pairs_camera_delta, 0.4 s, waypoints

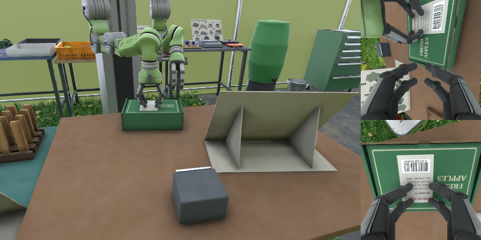R -125 -73 980, -3 89 45, 100 -1 9, 31, tips 19 -23 147, 18 24 146, -18 24 146, -18 -24 146. L -12 -157 1031, 3 97 -22, -9 22 97, 15, tips 19 15 146, 18 -15 147, -18 -15 147, -18 16 146. Base. Camera 486, 3 -89 -45

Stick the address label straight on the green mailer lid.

R: position x=-1 y=-11 z=-5 rotation rx=+0.1 ry=+0.0 rz=+0.0 grip=+1 thumb thumb_x=+0 thumb_y=+0 thumb_z=+0 index index_x=+0 index_y=+0 index_z=+0 middle middle_x=+0 middle_y=+0 middle_z=+0 ring ring_x=+0 ring_y=+0 ring_z=+0 | L: position x=+0 y=-1 z=+0 grip=+1 index index_x=+0 index_y=+0 index_z=+0 middle middle_x=+0 middle_y=+0 middle_z=+0 ring ring_x=+0 ring_y=+0 ring_z=+0 | base forward=+0 left=+0 turn_left=+0.0
